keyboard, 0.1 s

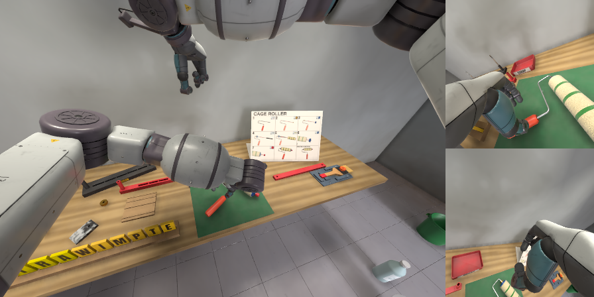R -94 156 518, -1 100 9, 40 -8 91, 18, tips 24 31 134, 26 85 135, 9 55 93. L -6 552 403, -7 100 5, 76 9 -64, 46, tips 21 -25 153, 30 -91 154, 6 -91 154. Base. Camera 1451, 0 62 79, 100 0 0

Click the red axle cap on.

L> r11
